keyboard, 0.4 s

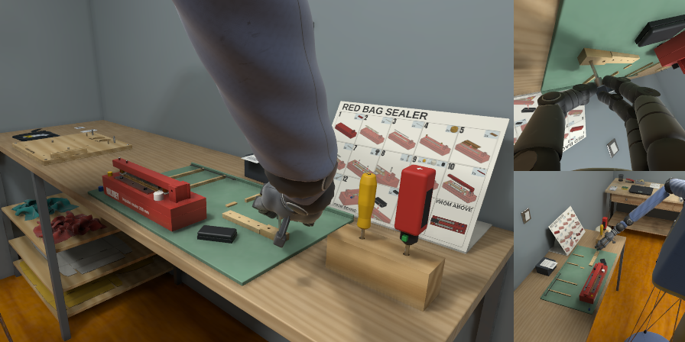R 53 326 754, -8 50 86, -91 -39 14, 3, tips 0 -15 176, 15 15 178, -15 8 177. Camera 406, 0 30 95, 100 0 0

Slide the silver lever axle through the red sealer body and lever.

> r4 x3 index 0 -1 -1
